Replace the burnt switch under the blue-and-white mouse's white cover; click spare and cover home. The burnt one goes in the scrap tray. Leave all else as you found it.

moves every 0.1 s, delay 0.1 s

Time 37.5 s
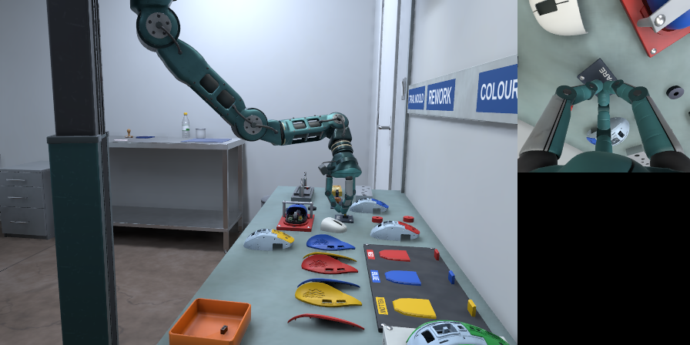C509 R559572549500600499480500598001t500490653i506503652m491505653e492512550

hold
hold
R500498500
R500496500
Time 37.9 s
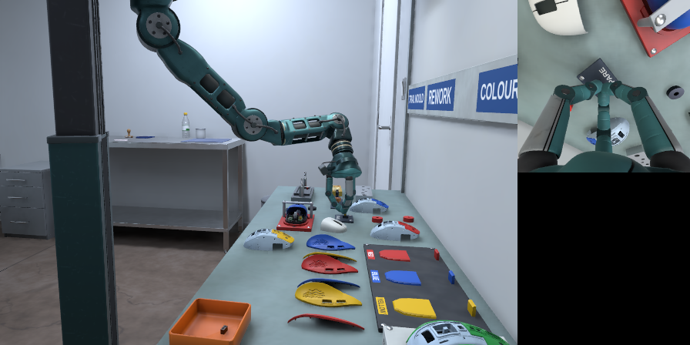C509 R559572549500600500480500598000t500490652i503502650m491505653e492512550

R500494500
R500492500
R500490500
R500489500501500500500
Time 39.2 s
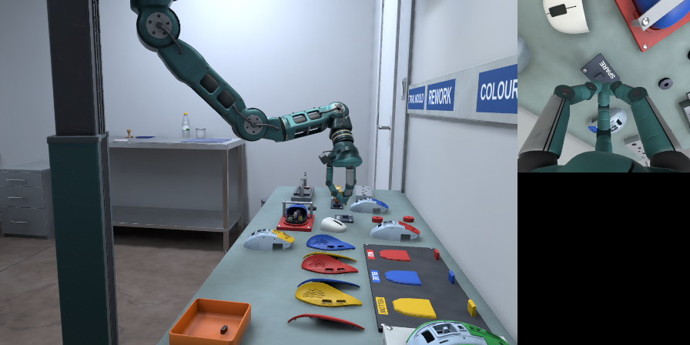C509 R559564549500600500480500598000t500490652i503502650m491505653e492512550

R500479500e500479500
R500474500e501478501
R500475500e501478501
R500477500e500479500
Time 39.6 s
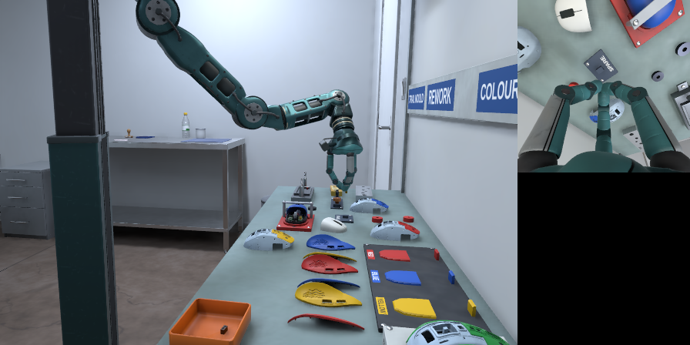C509 R560553550500600500480500598000t500490652i503502650m491505653e493502550

R500480500e500480500
R500480500e500480500
R500480500e500480500
R500480500e500480500
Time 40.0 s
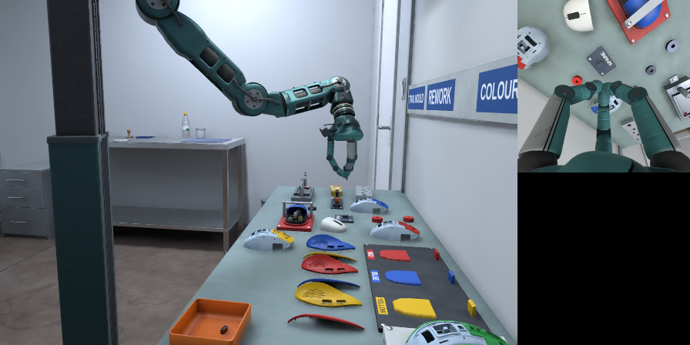C509 R560544550500600500480500598000t500490652i503502650m491505653e493493550

R500481500e500480500
R500484500e500480500
R500490500e499484500
R499497500
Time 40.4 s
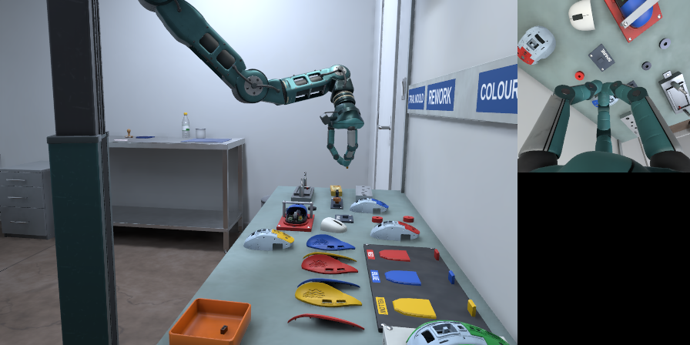C509 R560537550500600500480500598000t500490652i503502650m491505653e493486550

hold
hold
hold
hold
R494503497
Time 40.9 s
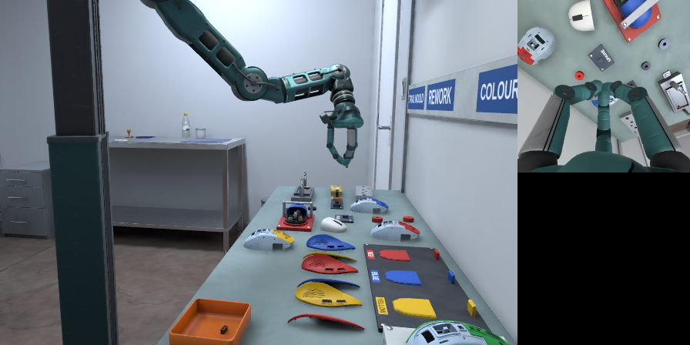C509 R559537550500600500480500598000t500490652i503502650m491505653e492485550

R487507494
R480510491
R476512490
R471515488
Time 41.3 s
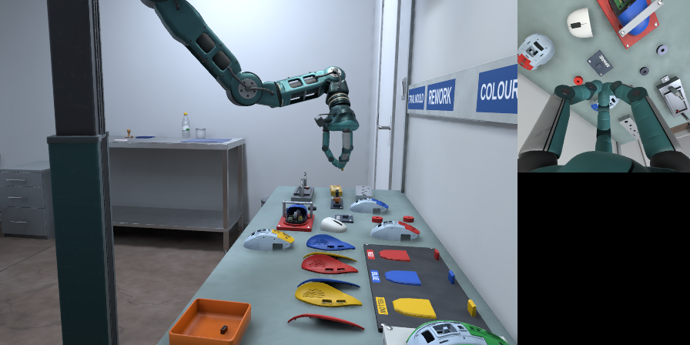C509 R553540547500600500480500598000t500490652i503502650m491505653e485492547

R467517486
R464518484
R463519484
R463519484
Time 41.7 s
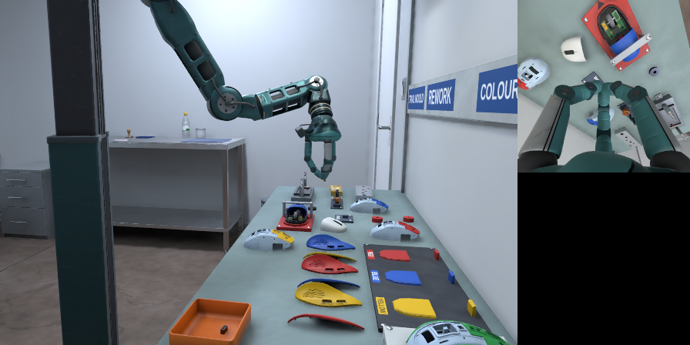C509 R541547541500600500480500598000t500490652i503502650m491505653e474499543

R463519484499499500500
R465519485
R469520487
R479521491
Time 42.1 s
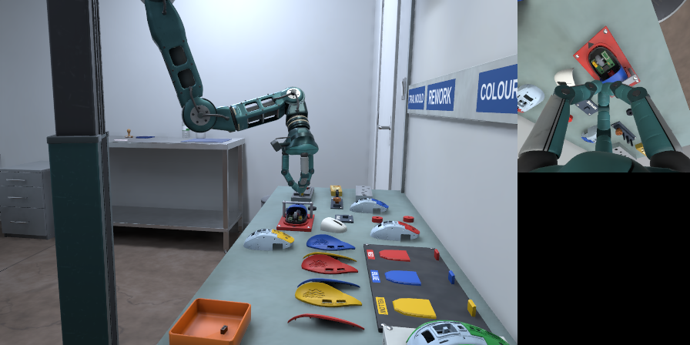C509 R525555534500600500479500598000t500490652i503502650m491505653e457506539

R488523494
R495521497
R498517500
R500511501
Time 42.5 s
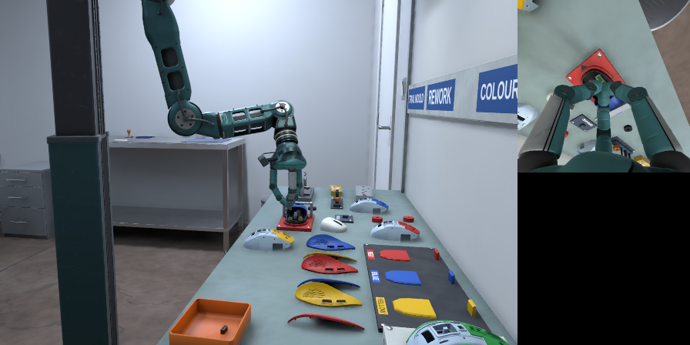C509 R518565532500600500479500598000t500490652i503502650m491505653e450508537

R500507500
hold
hold
hold
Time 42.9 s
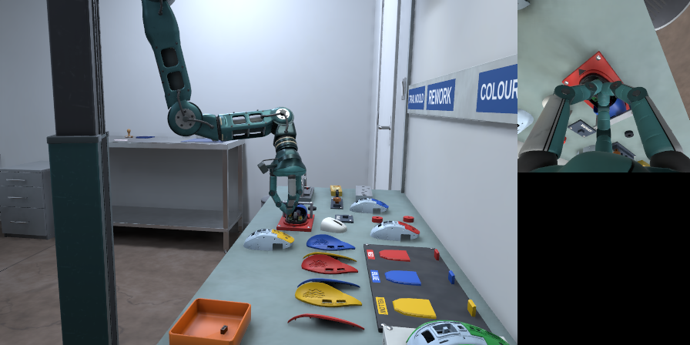C509 R518568532500600500479500598000t500490652i503502650m491505653e450508537

R500502501
R500503501500501500500
R500503501
R500502500
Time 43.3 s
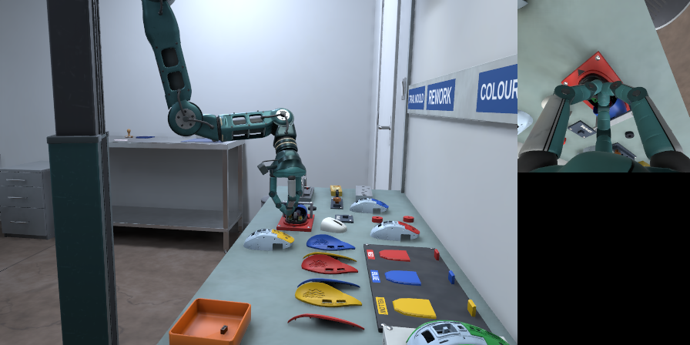C509 R518569532500600500480500598000t500490652i503502650m491505653e450508537

R500502500
hold
R500501500
R500502500
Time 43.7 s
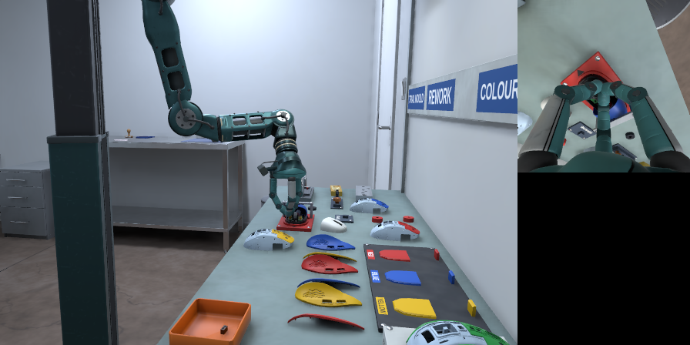C509 R518570532500600500480500598000t500490652i503502650m491505653e450508537

R500503500
R500503500
R500505500
R500506500
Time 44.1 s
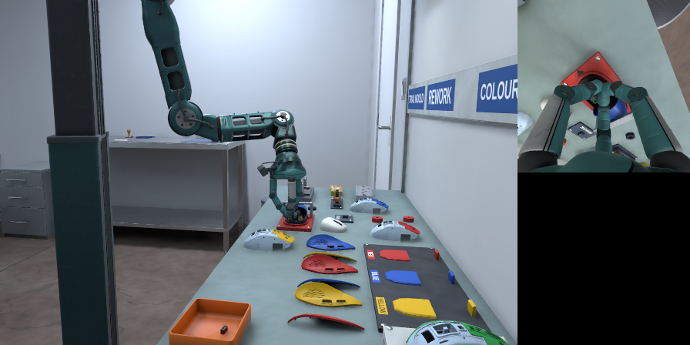C509 R518570532501600499480501598000t500489652i503502650m491505653e450508537

R499507500
R499508500
hold
hold
hold
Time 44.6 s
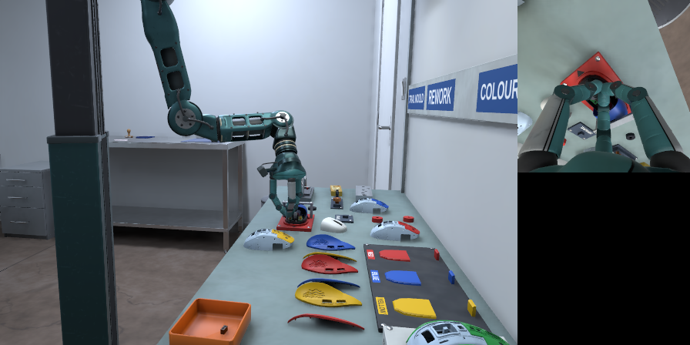C509 R518570532501600499480501598000t500489652i503502650m491505653e450508537

R500503499
R499500499
R499499499t500509495i494496495m512493492
Rt500502498i502501500m504498497
Rt500497500i509505502m497502499
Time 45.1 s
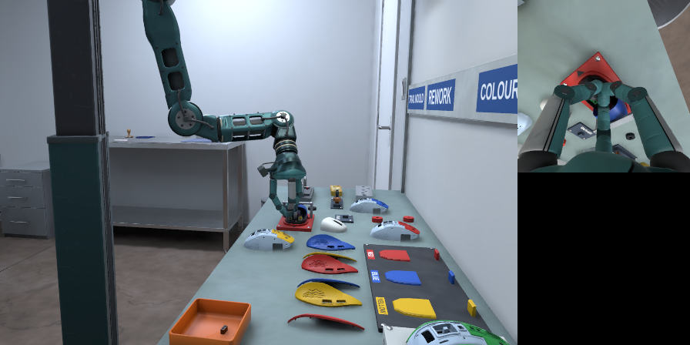C509 R518570532500600500480500598000t500490652i503502650m491505653e450508537

Rt500496501i508505503m496502500
hold
R501500500
hold
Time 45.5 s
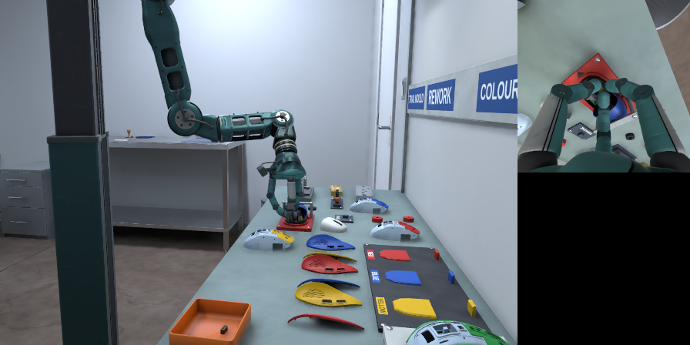C509 R518570532500600500480500598010t500486653i511506652m488507652e450508537

hold
hold
R500493500
R500486500t500498500i502501500m498501500
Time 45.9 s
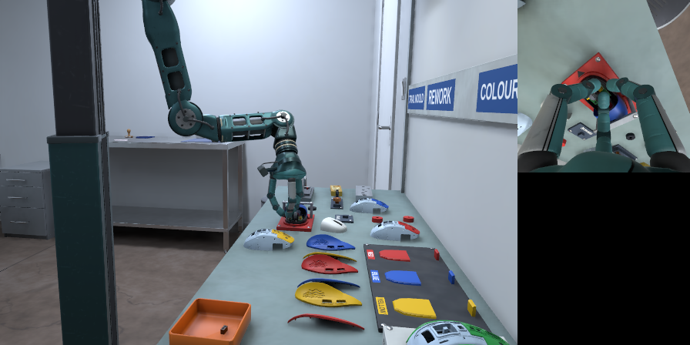C509 R518570532500600500480500598012t500486653i512507653m487507652e450508537

R500484500t500492500i507504500m493504500
R501484500t500487500i512507500m489506500
R504485499500496500500t500484500i515509500m486508500
R507486498500493500500t500483500i516509500m484509500
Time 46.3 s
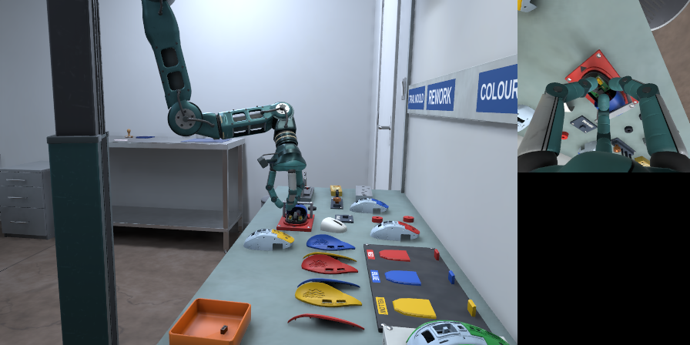C509 R518564532500600500480500598025t500478653i518510653m482510652e450508537

R510489497500492501500t500483500i516509500m484509500
R513493496500492501500t500486500i513508500m487508500
R515496496500491500500
R516498496500491500500
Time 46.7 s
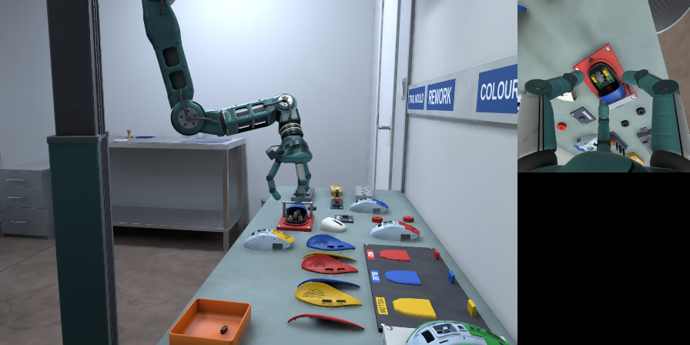C509 R523559530500600500467500595071t500456653i537522653m463522653e453507537

R516500496500492500500
R516500496500492499500
R516500496500492499500
R516500496500492500500
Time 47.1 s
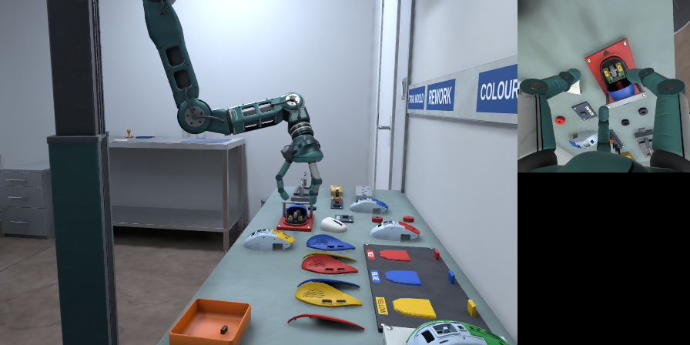C509 R530558528500600500455500590076t500454653i540523653m460523652e458506537

R516500496500491500500
R515500496500491500500
R515499496500492499500
R515500495500492499500
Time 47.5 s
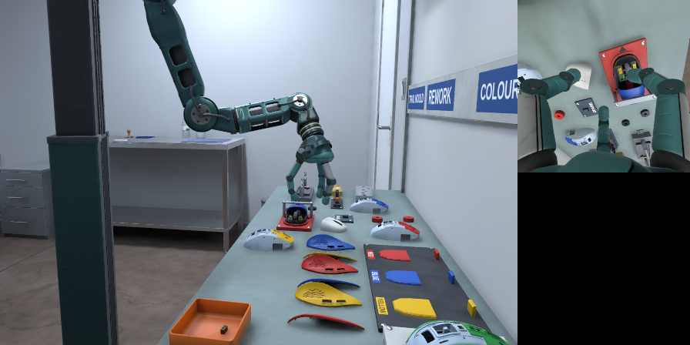C509 R536558527499600500445500584076t500454653i540523653m460523652e461505536

R516500496500492500500
R516500496500492500500
R515501496500491500500
R515503496500491500500
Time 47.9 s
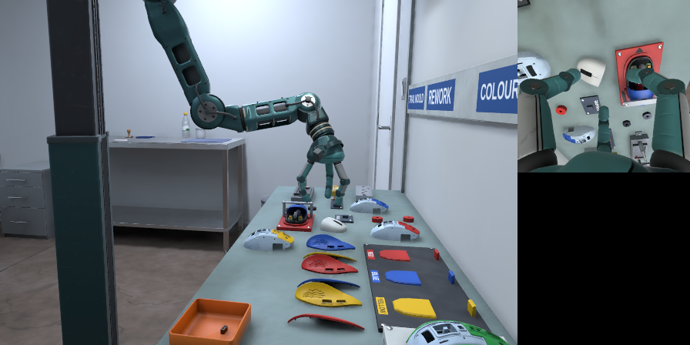C509 R543558525500600500436500577076t500454653i540523653m460523652e466503536

R513507496500492499500
R511510497500492499500
R507512498500494500500
R503511499
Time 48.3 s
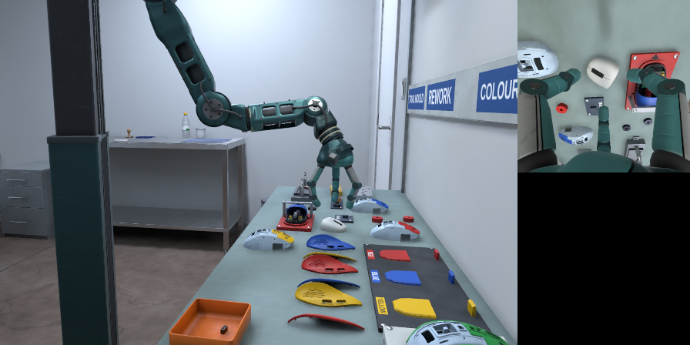C509 R549561523500600500426500568076t500454653i540523653m460523652e470502535

R500508500500499500500
hold
hold
hold
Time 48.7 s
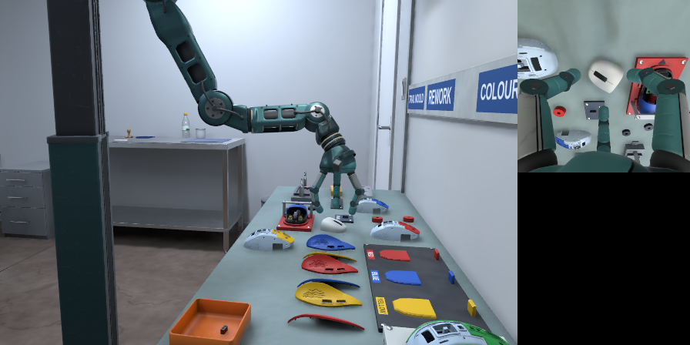C509 R550565523499600500424500565076t500454653i540523653m460523652e471501534

hold
R500506500
R500513500
R500518500
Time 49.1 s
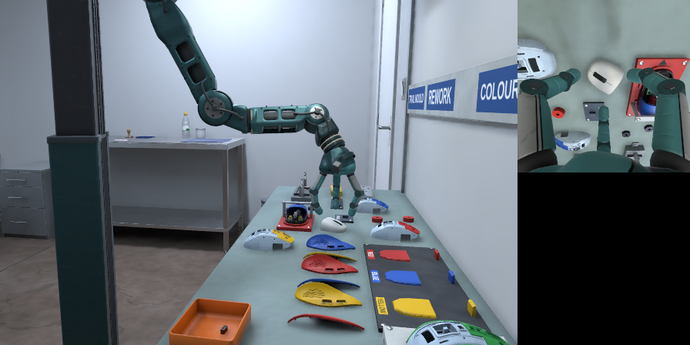C509 R550567523499600500424500565076t500454653i540523653m460523652e471501534

R500519500
R500517500500500499500
R500514500
R500511500
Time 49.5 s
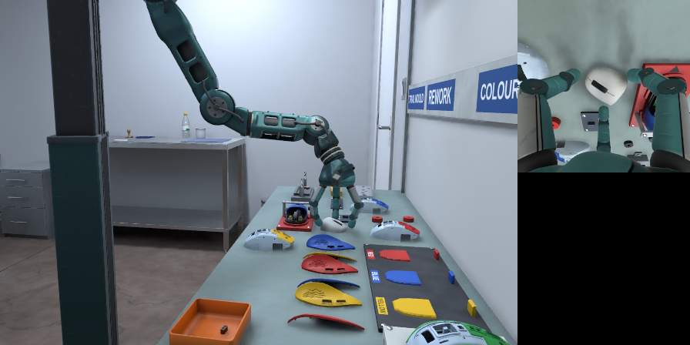C509 R550574523500600500424500565076t500454653i540523653m460523652e472501534

R500507500
hold
hold
hold
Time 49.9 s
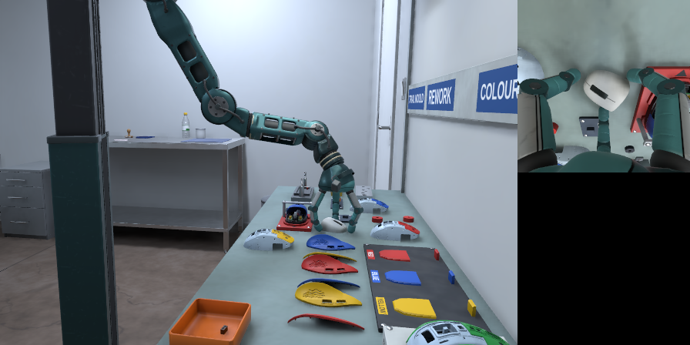C509 R550577523500600500424500565076t500454653i540523653m460523652e473500534

Rt500506500i496497500m504498500
hold
Rt500506500i496497500m504498500
Rt500506500i495497500m504497500
Rt500506500m504497500
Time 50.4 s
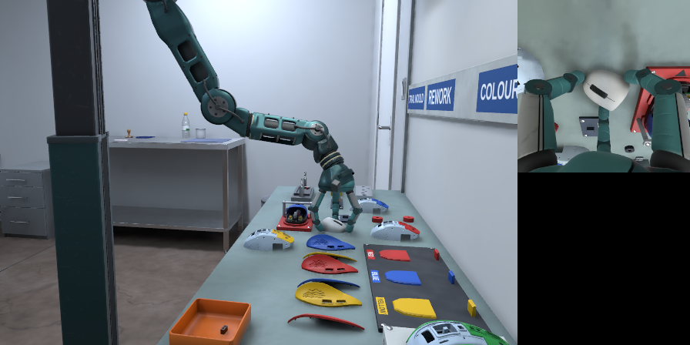C509 R550577523500600500424500565066t500460653i536521653m464521653e473500534

Rt500506500i500500499m500500499
Rt500503499i496498499m503498499
Rt500506498i491495498m509495498
Rt500508497i486492497m514492497
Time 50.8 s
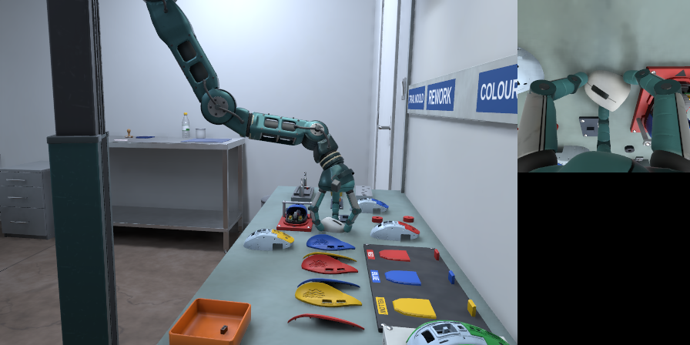C509 R550577523500600500424500565061t500465653i535520652m464521652e473500534

Rt500509497i486492496m515492496
R500499500m514493496
R500497500i487493496
R500493500m513493497
R500490500i487494497m513494497
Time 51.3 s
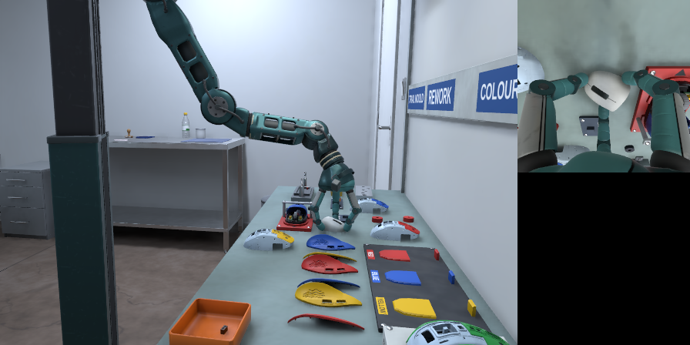C509 R550576523500600500424500565058t500466652i533519652m466519652e473500534

R500488500
R500487500
R500486500
R500486500
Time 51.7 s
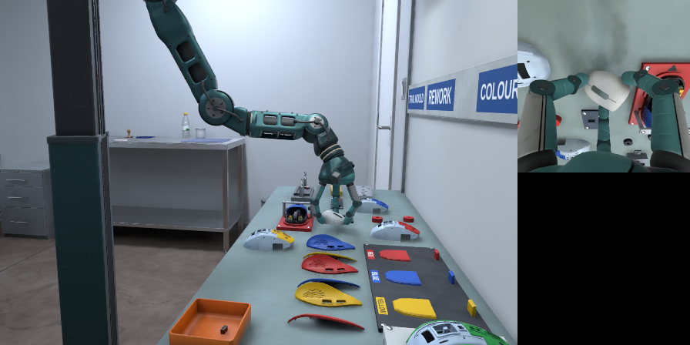C509 R550571523500600500424500565057t500466652i533519652m466519652e471501534

R500489500i487494497m513494497
Ri487494497m513494497
Ri487494497m513494497
R500500500i487494496m513494496
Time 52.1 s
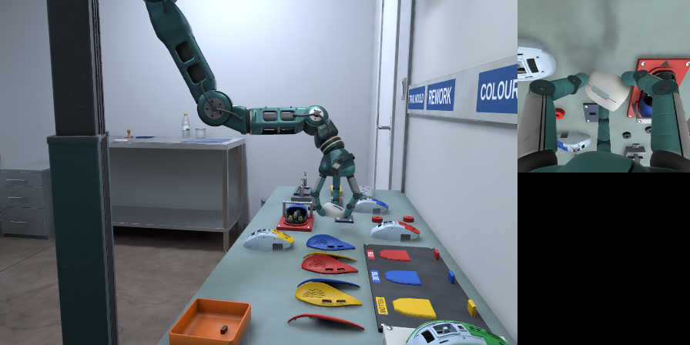C509 R550567523500600500424500565057t500466652i533519652m466519652e471501534

Ri487494496m513494496
R499497501500502500500i487494496m513494497
R496491501500506500500i487495497m513494497
R492489502500511500500i487495497m513494497
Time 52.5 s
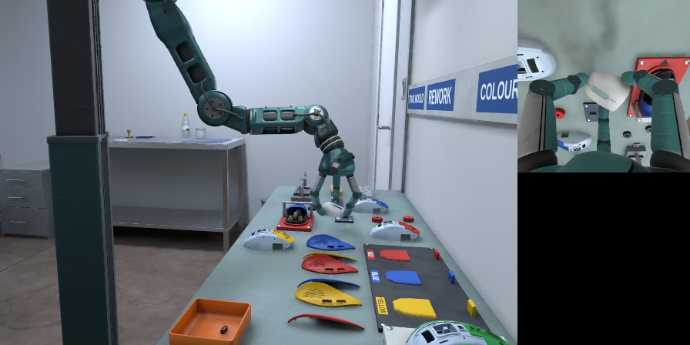C509 R549566524500600500426500567057t500466652i533519652m466519652e471501534

R489492503500516500500i487495497m513494497
R487496505500518500500i487495496m513494497
R485498505500518501500i487495496m513494497
R485500504500517501500i487495496m513494497
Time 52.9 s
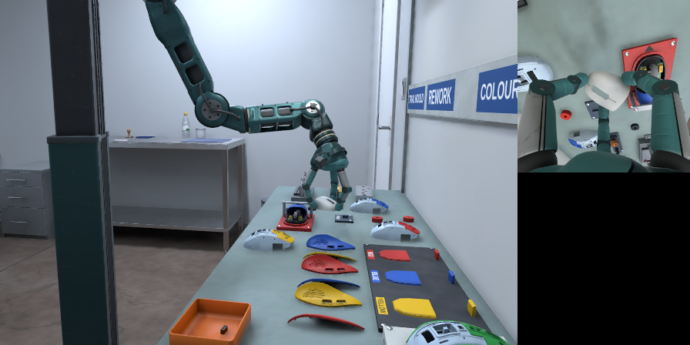C509 R544563525501600500444500583057t500466652i533519652m466519652e469502536

R485500504500517500500i487495497m513494497
R485500505500518500500i487495497m513494497
R485500505500518501500i487495497m513495497
R485500505500518501500i487495496m513495496
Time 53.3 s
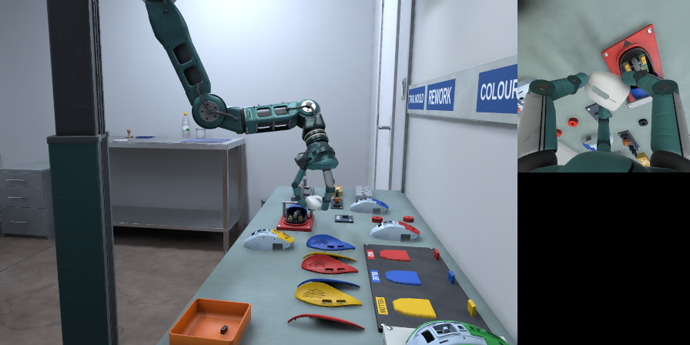C509 R538563527501600500468500595057t500466652i533519652m466519652e466503537

R485500504500518500500i487495496m513495496
R485500504500518500500i487495496m513495496
R485500505501518501500i487495497m513495497
R486500505501517501500i487495497m513495497
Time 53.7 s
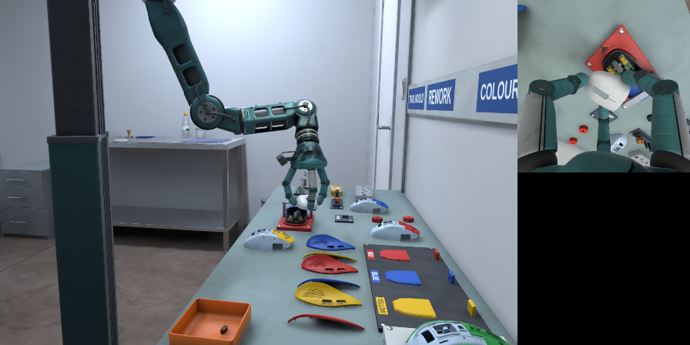C509 R531563529500600500495500600057t500466652i533519652m466519652e465504538

R485501504500517501500i487495497m513495497
R486504504500514500500i486495496m513495497
R488507504500509500500i486496496m513495497
R492509503i486496496m513495497
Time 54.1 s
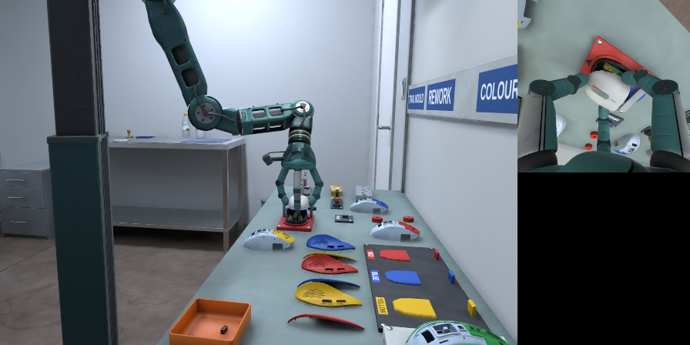C509 R524564531500600500518500598057t500466652i533519652m466519652e462505538

R497511501i486496497m514495497
R499512500i486496497m514495497
R500510500i486496496m514495496
R501507501t500507498i485495496m515495496
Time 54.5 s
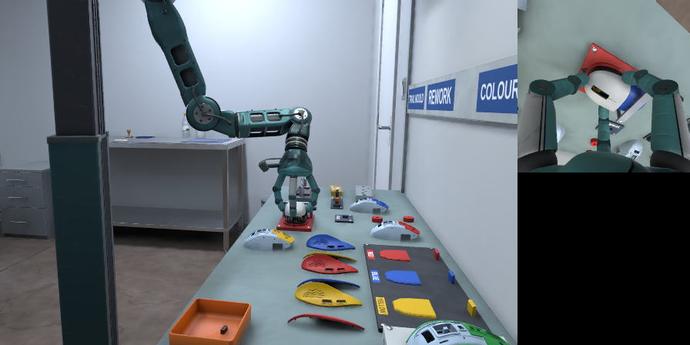C509 R523569531500600500519500598058t500466652i533519652m466520652e462505538

R501505502i485495496m515495496
R500503502i485495496m515495496
Ri485496496m514495496
Ri485496496m514495496
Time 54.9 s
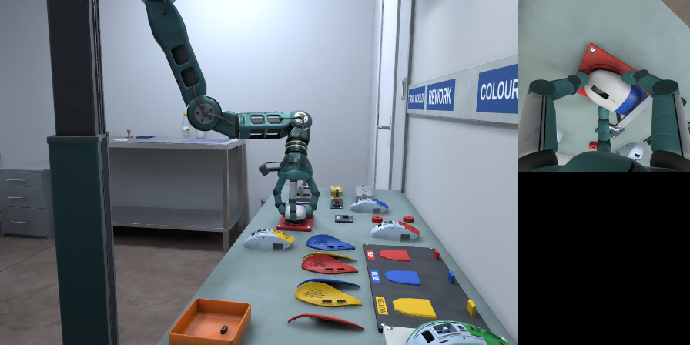C509 R524571532500600500519500598059t500466652i534519652m465520652e462505539

Ri485496496m515495496
Ri484496496m515495496
Ri484496495m515495496
Ri485496495m515495496
R501500500t500506498i485496496m515495496
R502500500i485496496m515495496
R502500500i484496496m515495496
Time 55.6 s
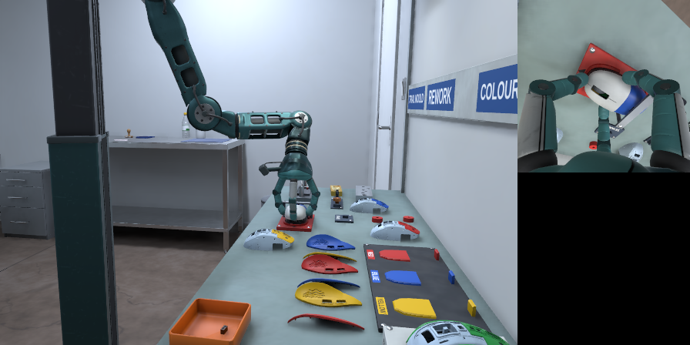C509 R524571532500600500519500598059t500466652i534520652m465520652e463505539

Ri485496496m515496496
R501500501i485496496m515496496
Ri485496496m515496496
Ri485496497m515496497
R500501501t500514496i475492492m525491492
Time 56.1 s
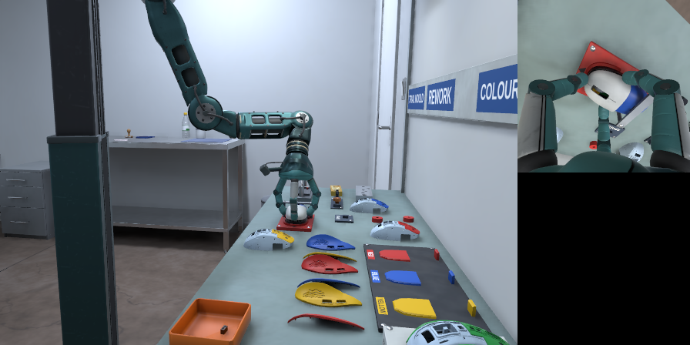C509 R524571532500600500519500598059t500466652i534520652m466520652e463504539

R500504501t500524491i464485484m536484484
R500507501t500525490i462484482m538483482
R500509501i462484482m538483482
R500510501i462484482m538483482
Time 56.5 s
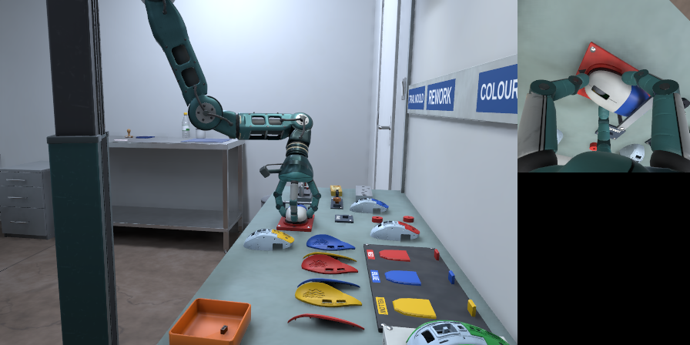C509 R524572532500600500519500598056t500468651i533519651m466519652e463504539

R500512501i462484482m538483482
R500513501t500525489i466480483m534480483
hold
R501512502
R501513502
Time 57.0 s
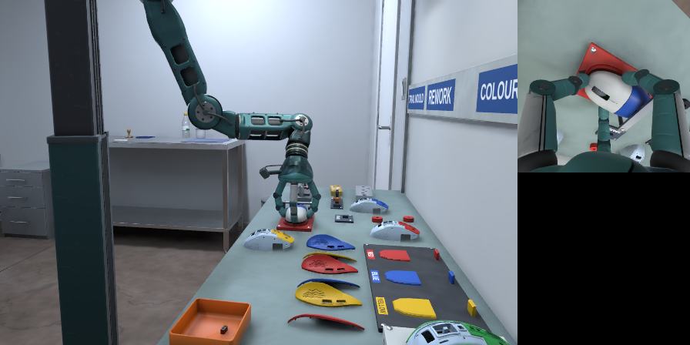C509 R524573531501600500519500598056t500468651i533519651m466519651e464504539

hold
R500513502
hold
hold
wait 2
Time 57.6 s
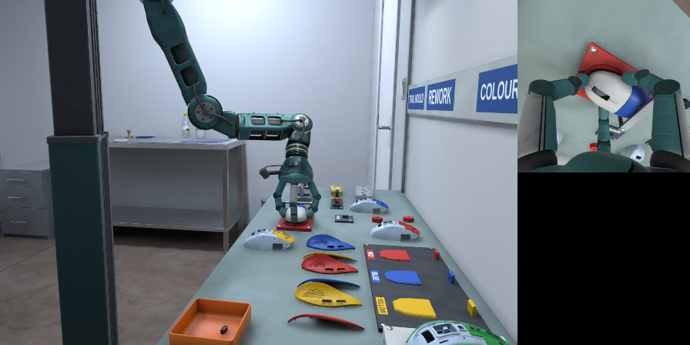C509 R524573531501600500519500598056t500468651i533519651m467519651e464504539

R502502501
R501502502t500519493i473485490m526485490
Rt500506498i490495498m510494498
Rt500499500i499500500m500500501
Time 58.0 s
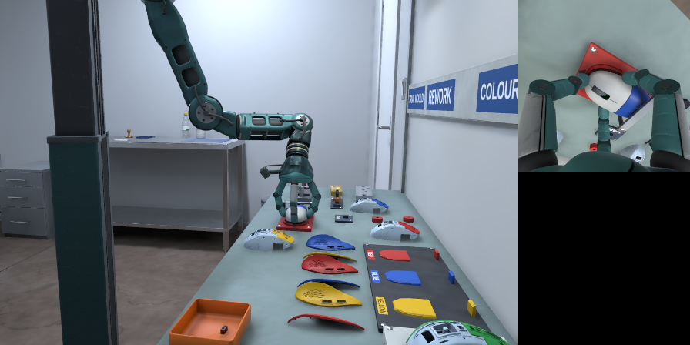C509 R524572531500600500519500598057t500467651i534520651m466520651e463504539

Rt500499500i501500500m499500500
Rt500499500i501500500m499501500
Rt500499500i501501500m499501500
Rt500493500i504502500m496502500
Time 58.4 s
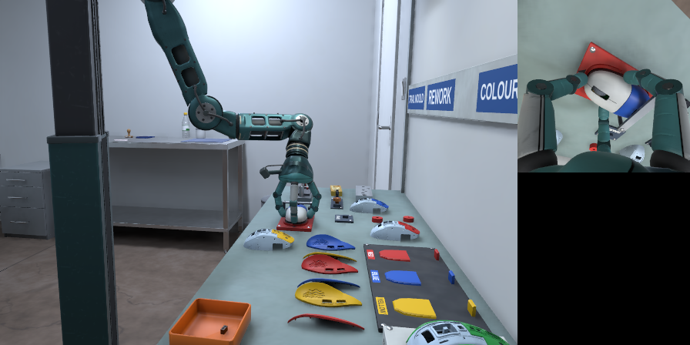C509 R524573532500600500519500598062t500465651i536521651m464521652e463504539

Rt500489501i506504501m494504501
Rt500489501i507504501m495503501
Rt500495501i503502501m499501500
R499499500i499500500
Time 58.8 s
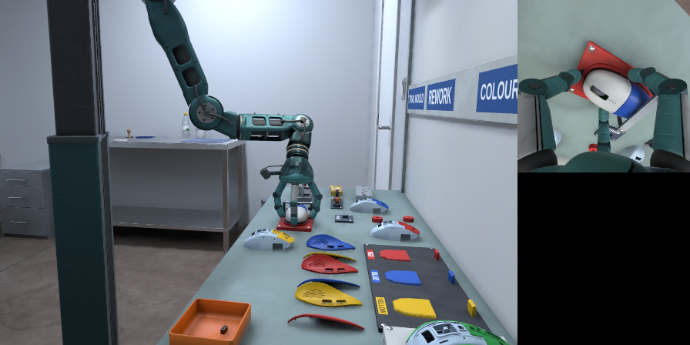C509 R524573532500600500519500598079t500453652i543525652m459524653e463504539

R499495500
R500488500i498499500
R500479499500500499500
R500472499501500498500
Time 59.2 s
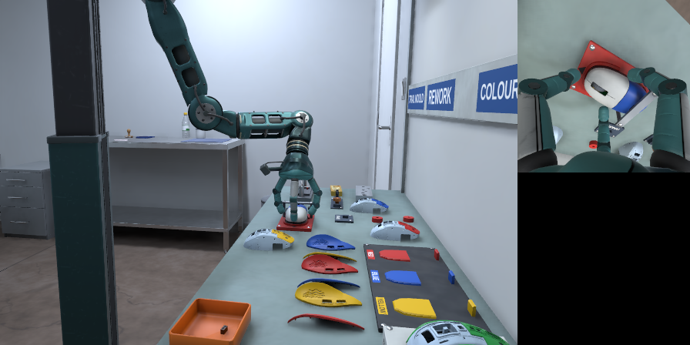C509 R524569532500600500519500598077t500454653i541524652m460523652e463504539

R499469499501500496500
R498469499501500494500
R498475499501500495500
R499481499501500496500
